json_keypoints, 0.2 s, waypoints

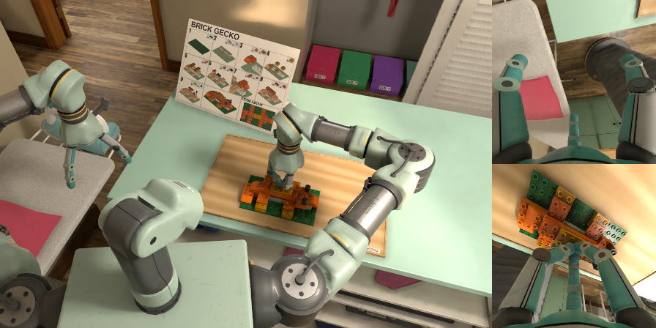R 463 -274 90, -1 0 -100, -35 -94 0, 0, tips 0 -6 146, 5 3 147, -5 3 147. L 451 218 234, 0 0 -100, 0 -100 0, 142, tips 0 82 147, 71 -41 147, -71 -41 147. Base. Camera -209 -106 970, 65 -6 -76, -7 -100 2
{"right": {"points": [463.3, -274.0, 210.0, 466.1, -264.5, 90.0, 459.1, -283.3, 90.0], "thumb": [0.0, -5.9, 145.9], "index": [5.0, 2.9, 147.2], "middle": [-5.1, 2.8, 146.9]}, "left": {"points": [451.5, 217.6, 354.4, 451.2, 136.8, 234.3, 451.2, 298.9, 234.6], "thumb": [0.0, 82.0, 146.6], "index": [71.1, -41.0, 146.5], "middle": [-71.1, -41.0, 146.5]}, "base": [0.0, 0.0, 0.000]}

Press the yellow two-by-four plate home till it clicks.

{"right": {"points": [462.8, -273.9, 214.6, 472.0, -247.3, 94.5, 452.3, -300.8, 94.6], "thumb": [0.0, 18.1, 129.9], "index": [-27.1, -14.9, 117.7], "middle": [26.2, -15.0, 118.3]}, "left": {"points": [451.0, 217.9, 354.6, 450.8, 137.0, 234.5, 450.7, 299.1, 234.7]}}
